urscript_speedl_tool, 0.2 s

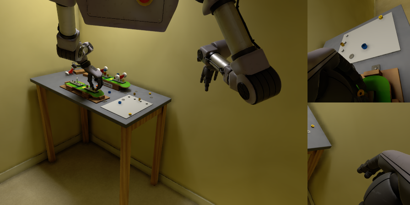R 286 342 979, 0 100 0, 9 0 100, 96, tips 15 -12 123, 26 105 124, 5 106 125, -16 106 122, -40 102 103. L -321 502 1210, 0 100 0, -99 0 12, 9, tips 16 -35 124, 22 -59 125, 5 -58 125, -12 -41 57, -27 -39 52. Base. Camera 1348, 4 43 90, 100 -8 0

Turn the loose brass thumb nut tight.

speedl(in_tool([0.000, 0.000, 0.000, 0.00, 0.00, 0.00]), a=5) # right
rq_move(0) # right
set_thumb([0.000, 0.000, 0.000]) # right
set_index([0.000, 0.000, 0.000]) # right
set_middle([0.000, 0.000, 0.000]) # right
set_ring([0.000, 0.000, 0.000]) # right
set_little([0.000, 0.000, 0.000]) # right
speedl(in_tool([0.003, -0.005, 0.000, -0.02, 0.01, -1.96]), a=5) # left
rq_move(231) # left
set_thumb([0.001, 0.005, -0.003]) # left
set_index([0.000, 0.000, 0.000]) # left
set_middle([0.000, -0.005, 0.001]) # left
set_ring([0.000, 0.000, 0.000]) # left
set_little([0.000, 0.000, 0.000]) # left
set_base([0.000, 0.000, 0.00])
